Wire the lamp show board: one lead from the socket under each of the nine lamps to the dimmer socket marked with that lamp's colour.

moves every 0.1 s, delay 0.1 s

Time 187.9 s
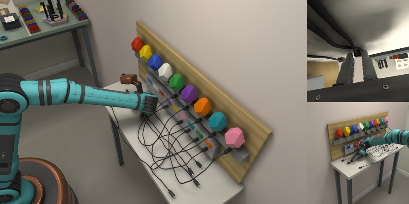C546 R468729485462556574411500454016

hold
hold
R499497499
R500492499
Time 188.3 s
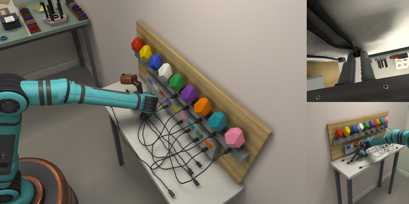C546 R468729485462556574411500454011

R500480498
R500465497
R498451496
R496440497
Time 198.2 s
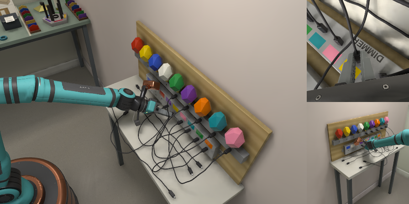C546 R517714439590543499465577554011

hold
hold
R498497499502496497500
R497497499503493495500
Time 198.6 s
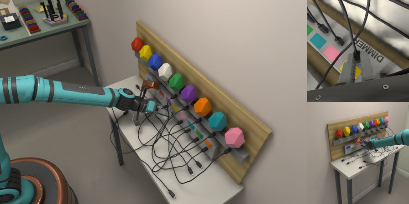C546 R517714438590543499465577553011

R497497499504492494500
R499498501503493495500
R501499503502495497500
R504499504
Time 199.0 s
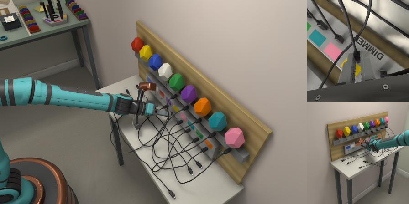C546 R516713439593537508465577553011

R506498504
R507498504
R503498502
R501498501
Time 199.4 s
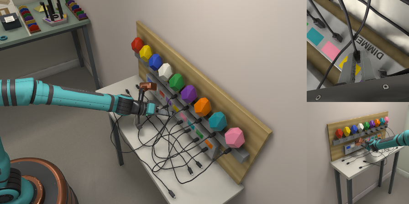C546 R517713440593537510464577553011

hold
hold
R507499504
R512499507501499499500
R513499507
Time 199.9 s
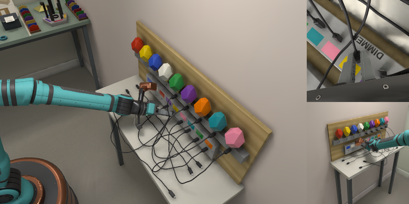C546 R517713440593536510464577553011

hold
hold
hold
hold
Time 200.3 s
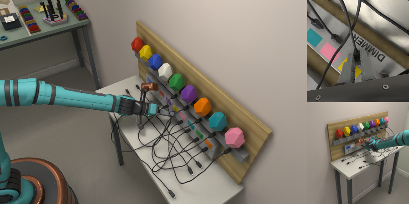C546 R519714440593536510464576554011

R505497505500499499500
hold
hold
hold
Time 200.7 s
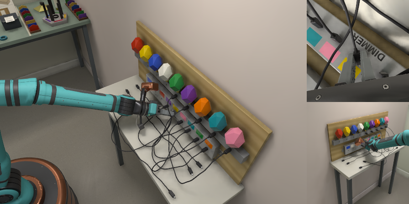C546 R520714440593536510464577554011

hold
hold
R500497503
R497496501500500500500
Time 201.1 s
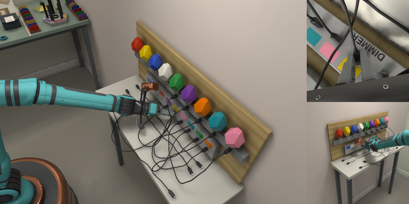C546 R520714440593536510464577554011

R493496500
R489494497
R483489495
R478481494501500500500
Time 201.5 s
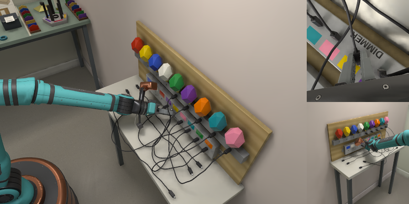C546 R518713440593536510464577553011

R479470495502499501500
R483460495503498502500
R489455496503498503500
R493455497503498503500
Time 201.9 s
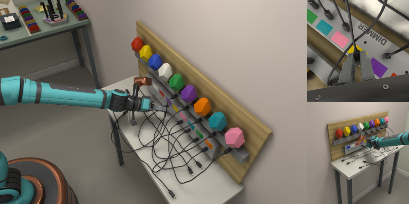C546 R511703438592537512463575555011

R495458498503499503500
R496459498503499502500
R495460498502500503500
R493461500502500504500
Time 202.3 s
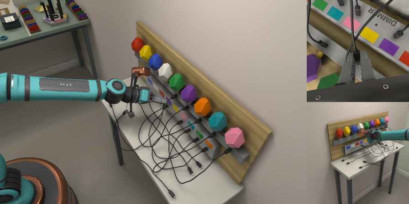C546 R510688438591540515459572557011

R487466507503500506500
R480476517505498508500
R473493527508496511500
R468509536511494513500
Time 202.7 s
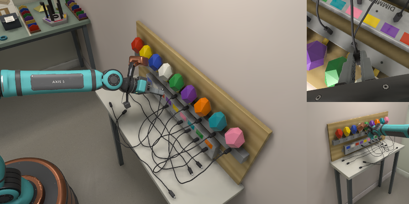C546 R505678441587546517454566559011

R465521540513492514500
R466527541514491514500
R468530538515490514500
R470531536515489514500
